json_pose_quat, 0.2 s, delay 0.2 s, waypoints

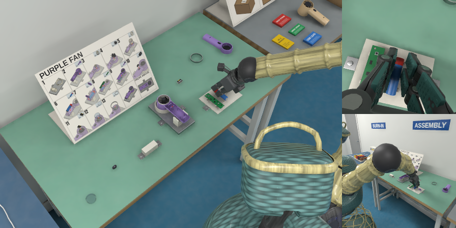R 690 -293 44, 48 15 -86, 28 -96 -1, 18. Base. Camera -123 335 1189, 54 -27 -79, -44 -90 0
{"arm": {"position": [0.690, -0.293, 0.044], "rotation": [0.040, -0.956, -0.133, -0.257], "gripper": 0.018}, "base": [0.000, 0.000, 0.000]}

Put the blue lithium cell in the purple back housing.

{"arm": {"position": [0.690, -0.292, 0.050], "rotation": [0.038, -0.957, -0.132, -0.257], "gripper": 0.009}, "base": [0.000, 0.000, -0.001]}
